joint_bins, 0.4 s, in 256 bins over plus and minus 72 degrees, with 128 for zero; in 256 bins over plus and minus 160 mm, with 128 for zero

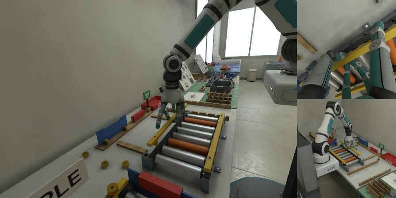R joints -32 38 100 -1 41 -146, 530 295 111, 2 0 -100, -100 1 -2, 13, tips 0 -15 147, 98 -32 142, 8 12 146, -8 12 146, -89 -29 145. Torso joints 717. Base. Camera 294 873 421, 50 -81 -31, -86 -50 -8

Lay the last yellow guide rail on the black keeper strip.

128 128 129 128 127 128 22 128 128 128 128 128 128 129 128 129 127 128 129 128 128 128 128 128 128 128
